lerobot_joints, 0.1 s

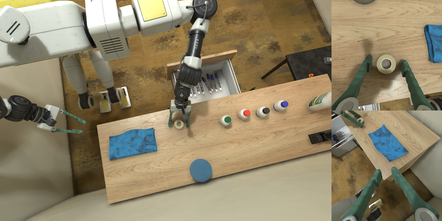R joints 138 19 -88 139 -65 -19 -33, 430 35 395, 29 54 -79, 88 -47 0, 28. L joints -46 85 66 125 -47 -15 -82, 500 501 244, 50 -14 -85, -26 -97 0, 82. Torso joints 328. Camera 629 394 1238, -21 5 -98, 22 97 0
{"right_j1.pos": 137.7, "right_j2.pos": 19.3, "right_j3.pos": -88.0, "right_j4.pos": 138.5, "right_j5.pos": -64.7, "right_j6.pos": -19.4, "right_j7.pos": -33.2, "right_grip.pos": 22, "left_j1.pos": -45.7, "left_j2.pos": 85.3, "left_j3.pos": 66.0, "left_j4.pos": 125.1, "left_j5.pos": -47.3, "left_j6.pos": -15.1, "left_j7.pos": -81.9, "left_grip.pos": 66, "t1.pos": 328.0}

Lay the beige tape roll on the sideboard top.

{"right_j1.pos": 137.8, "right_j2.pos": 19.4, "right_j3.pos": -88.0, "right_j4.pos": 138.6, "right_j5.pos": -64.7, "right_j6.pos": -19.4, "right_j7.pos": -33.1, "right_grip.pos": 39, "left_j1.pos": -44.3, "left_j2.pos": 84.7, "left_j3.pos": 67.3, "left_j4.pos": 125.8, "left_j5.pos": -49.8, "left_j6.pos": -14.3, "left_j7.pos": -80.9, "left_grip.pos": 66, "t1.pos": 328.0}
